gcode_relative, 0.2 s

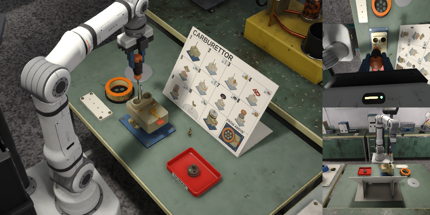R 400 126 315, -1 -1 -100, 100 9 -1, 31. Base. Camera -184 -829 1292, 40 55 -73, 81 -58 0

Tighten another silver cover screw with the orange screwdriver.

G91 G1 X-5.5 Y9.1 Z-0.6 A0.1 B-0.3 C23.3 S0.0
